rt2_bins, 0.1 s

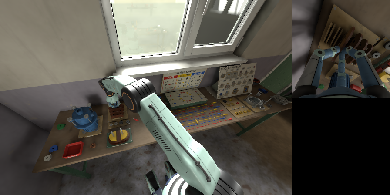R 630 180 799, 11 -2 -99, -97 21 -11, 1, tips 0 -11 146, 5 4 146, -5 4 146. Base. Head -26 46. Camera 51 175 1427, 63 -30 -72, -44 -90 0

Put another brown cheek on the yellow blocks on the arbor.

0 128 128 132 128 126 128 193 128 128 128 128 128 128 128 128 128 128 128 128 128 128
